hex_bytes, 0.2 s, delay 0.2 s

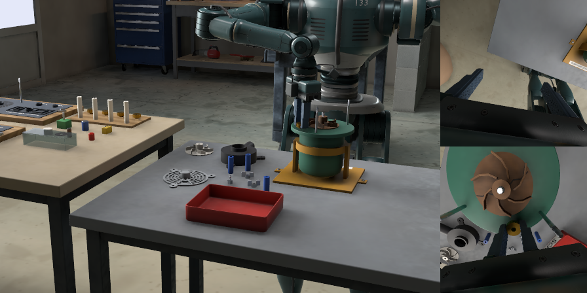R 223 431 1640, -1 100 0, 39 1 -92, 24. L 684 289 1665, 0 100 0, -97 0 24, 110. Base. Camera 599, 0 29 96, 100 0 0

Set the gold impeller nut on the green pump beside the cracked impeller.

80080080080080080099B800800800800800800000800800800
